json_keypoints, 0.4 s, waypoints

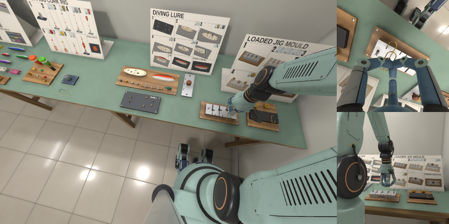R 312 -51 86, -1 -1 -100, 0 100 -1, 0, tips 0 -8 133, 6 3 133, -7 4 133. Base. Camera 35 222 624, 35 7 -93, 21 -98 0
{"arm": {"points": [313.1, -49.7, 206.4, 312.4, -60.6, 86.4, 312.3, -40.6, 86.3], "thumb": [0.0, -7.7, 132.6], "index": [6.0, 3.1, 133.0], "middle": [-7.3, 3.9, 132.8]}, "base": [0.0, 0.0, 0.000]}

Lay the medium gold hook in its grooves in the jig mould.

{"arm": {"points": [307.5, -11.5, 194.2, 306.6, -21.1, 74.2, 306.5, -1.1, 74.3], "thumb": [0.0, -3.9, 130.1], "index": [1.1, 0.4, 129.4], "middle": [-2.3, 1.0, 129.3]}, "base": [0.0, -0.1, 0.000]}
